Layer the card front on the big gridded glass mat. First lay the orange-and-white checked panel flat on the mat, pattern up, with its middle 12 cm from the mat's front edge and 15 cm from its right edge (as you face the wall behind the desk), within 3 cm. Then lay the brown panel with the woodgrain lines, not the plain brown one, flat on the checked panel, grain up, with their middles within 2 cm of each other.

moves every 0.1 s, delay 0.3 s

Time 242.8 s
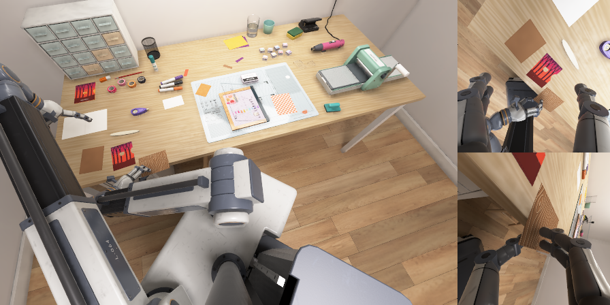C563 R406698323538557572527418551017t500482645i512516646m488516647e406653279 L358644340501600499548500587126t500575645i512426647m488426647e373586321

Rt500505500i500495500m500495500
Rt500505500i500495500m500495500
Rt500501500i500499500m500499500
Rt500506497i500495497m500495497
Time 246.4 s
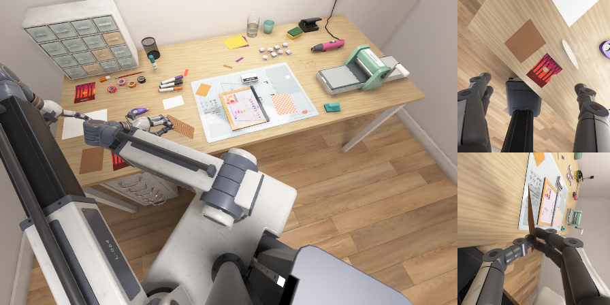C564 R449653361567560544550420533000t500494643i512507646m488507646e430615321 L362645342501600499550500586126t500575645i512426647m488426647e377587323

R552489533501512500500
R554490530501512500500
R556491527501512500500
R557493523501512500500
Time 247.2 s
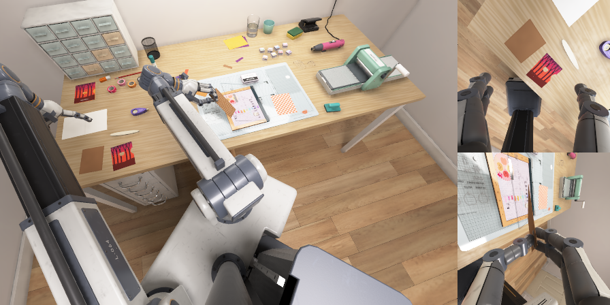C564 R495645385578561516559420513000t500494643i512507646m488507646e461609354 L362645342501600499550500586126t500575645i512426647m488426647e377587323

R559499519500514500500
R558501524500514500500
R556503529500514500500
R554505532501514500500
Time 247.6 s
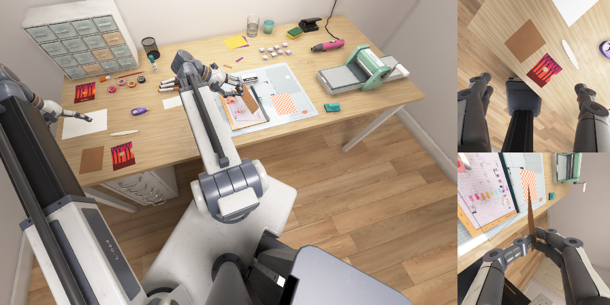C564 R522644392580561500561420501000t500494643i512507646m488507646e480608367 L362645342501600499550500586126t500575645i512426647m488426647e377587323

R553508534501514500500
R552511534500514500500
R552515533500514500500
R550520532501513500500
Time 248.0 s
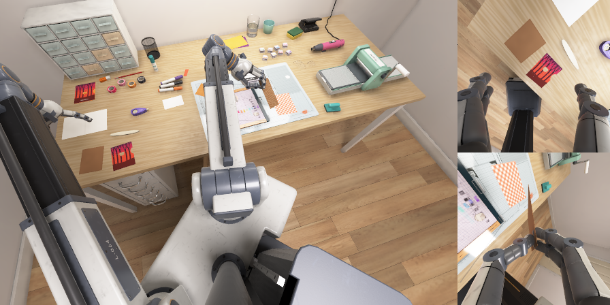C564 R543646402578561485560421489000t500494643i512507646m488507646e494609383 L362645342501600499550500586126t500575645i512426647m488426647e376587323

R548525530501512500500
R540532525501510500500
R531536519501508500500
R518533511501504500500t500507497i500489495m500489495
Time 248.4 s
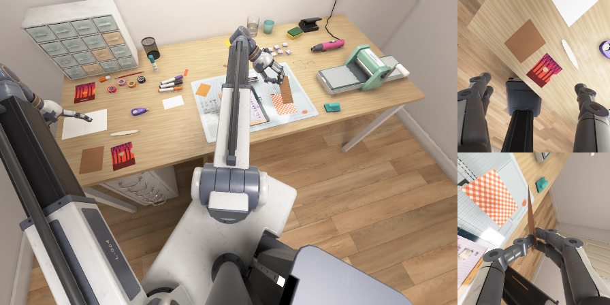C564 R567655417572561467556421476000t500494643i512507646m488507646e520617411 L362645342501600499550500586126t500575645i512426647m488426647e376587323

R509525504501502500500
R502513500
hold
hold
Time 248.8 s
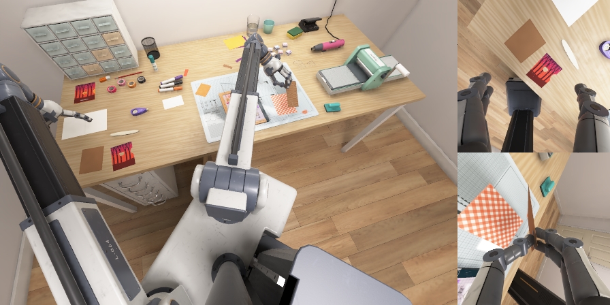C564 R577669422569562461554421470000t500494644i512506646m488506646e530629421 L362645342501600499550501586126t500575645i512426647m488426647e376587323

R500498499
hold
hold
hold
R500497499
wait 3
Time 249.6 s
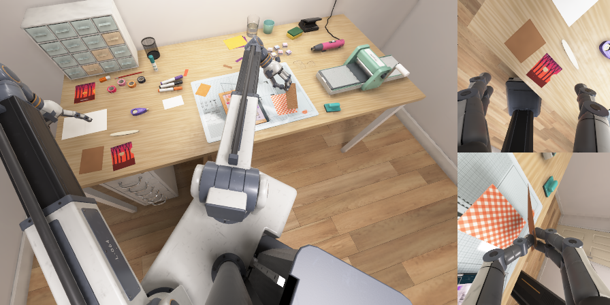C564 R577670422569562462554421470000t500494644i512506646m488506646e530629421 L362645342501600499550501586126t500575645i512426647m488426647e376587323

R498508499
R496518501
R490523505501500503500
R485523507502500505500
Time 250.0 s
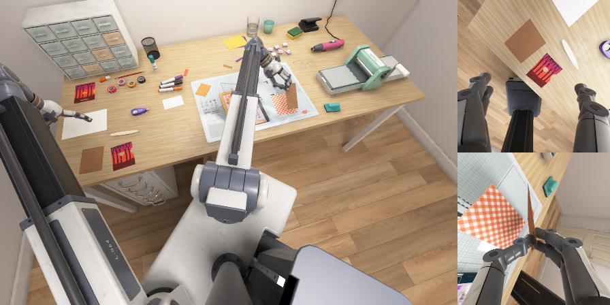C564 R576671422569562462554421470000t500494644i512506646m488506646e530631421 L362645342501600499550501586126t500575645i512426647m488426647e376587323

R484525507503500506500
R487526505504500506500
R491523503503500505500
R494517501502500504500
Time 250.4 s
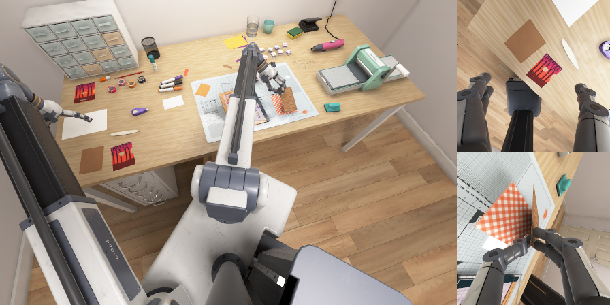C564 R571682425565566463558425468000t500493644i512506646m488506646e527638423 L362645342501600499550501586126t500575645i512426647m488426647e376587323

R496512501t500511495
R498509500502500502500
R499506500i500490495m500490496
R500502499501500502500
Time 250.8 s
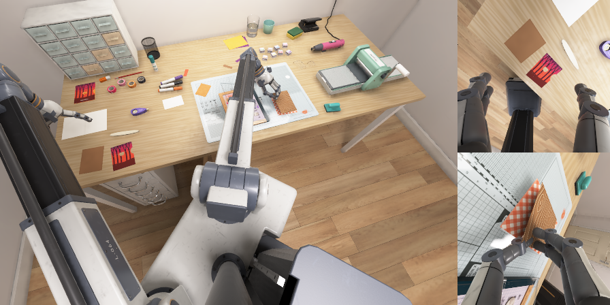C564 R568691427562570465562429466000t500490646i512506646m488506646e526643423 L362645342501600499550501586126t500575645i512426647m488426647e376587323

R500500499
hold
Rt500510496i500492497m500492497
R502497498501500503500t500504499i500497499m500497499
R504495497502500504500t500499500i500501500m500501500
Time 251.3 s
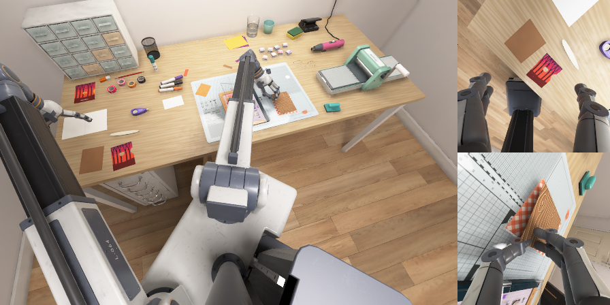C564 R568692427562570466562429466001t500489646i512507646m488507646e526644424 L362645342501600499550501586126t500575645i512426647m488426647e376587323

R505495496503500506500t500498500i500502500m500502500
R503496497504500507500t500500499i500500499m500500499
R501496499505500508500t500500499i500501500m500501500
R499496500505500510500t500497499i500504500m500504500
R497497501506500511500t500488499i500515501m500515501
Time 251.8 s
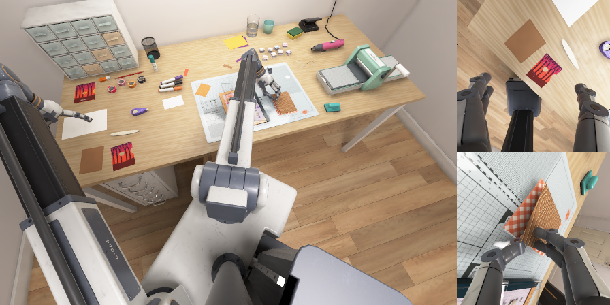C564 R569691426558575468566433464005t500487647i512509646m488508646e529640421 L362645342501600499550501586126t500575645i512426647m488426647e376587323

R495497501506500511500t500495499i500509501m500509501
R493496502506500511500t500490500i500513501m500513501
R492495503505500511500t500497500i500504500m500505500
R493490503505500510500t500490500i500511500m500511500
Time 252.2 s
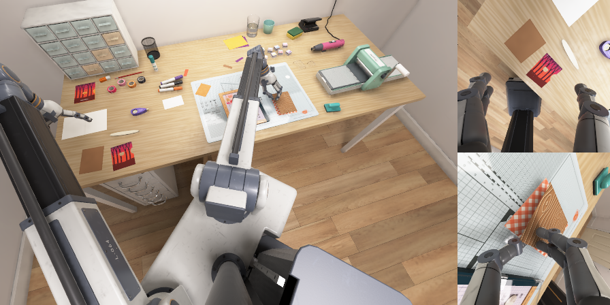C564 R568691427547584474574446460018t500480646i512516646m488516646e534635418 L362645342501600499550501586126t500575645i512426647m488426647e376587323

R495484502505500508500t500497500i500503500m500504500
R498476500504500507500t500490500i500510500m500510500
R500469499503501506500t500497500i500503500m500503500
R503462498502501505500t500489500i500511500m500511500
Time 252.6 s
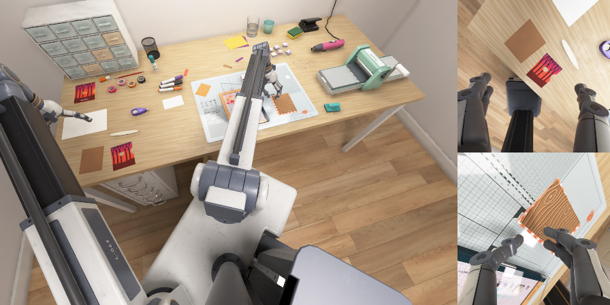C564 R565688429534592481581461456036t500473646i512526647m488526647e538628416 L362645342501600499550501586126t500575645i512426647m488426647e376587323

R503458497502500505500t500497500i500503500m500503500
R503457497503500506500t500490500i500511500m500511500
R503458498503500505500t500497500i500503500m500503500
R503465498502500504500t500489500i500511500m500511500
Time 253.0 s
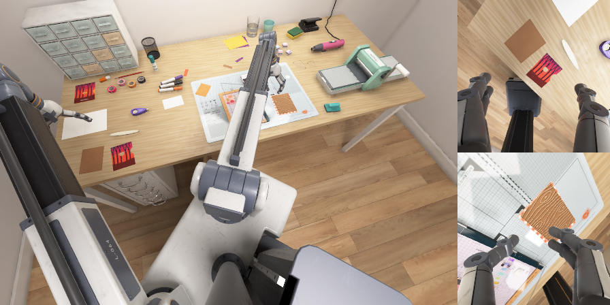C564 R565675429526595485583470454051t500465646i512533647m488533647e542614413 L362645342501600499550501586126t500575645i512426647m488426647e376587323

R502473498502500504500t500486500i500514500m500515500
R501484499m500514500
hold
hold
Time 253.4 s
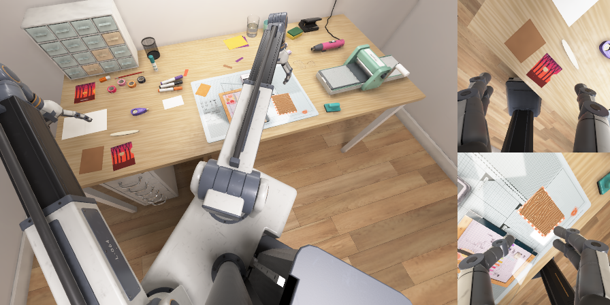C564 R565659429519597489585478453067t500457646i512541647m488541647e546601411 L362645342501600499550501586126t500575645i512426647m488426647e376587323

hold
Rt500499500i500501500
hold
hold
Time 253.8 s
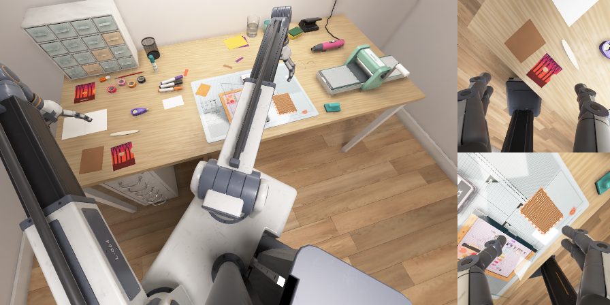C564 R566657429518598490586479453088t500447646i512552647m488553647e546600411 L362645342501600499550501586126t500575645i512426647m488426647e376587323

hold
hold
hold
hold
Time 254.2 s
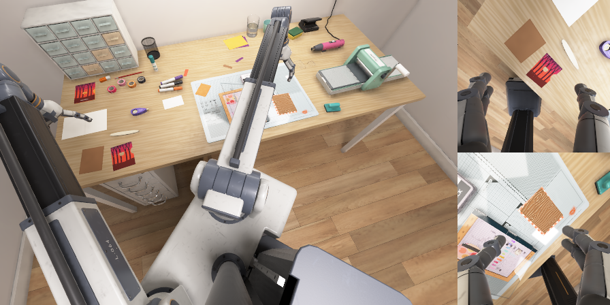C564 R566657429518598490586479453089t500446646i512552647m488553647e546600411 L362645342501600499550501586126t500575645i512426647m488426647e376587323

hold
hold
hold
hold
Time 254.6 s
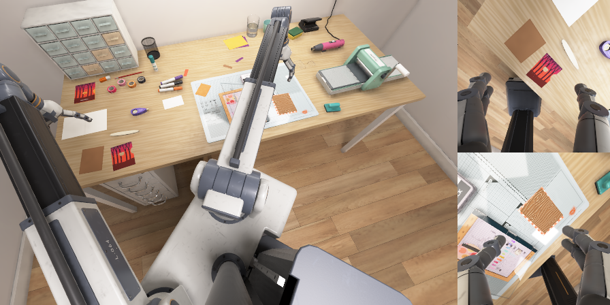C564 R566657429518598490586479453089t500446646i512552647m488553647e546600411 L362645342501600499550501586126t500575645i512426647m488426647e376587323

done
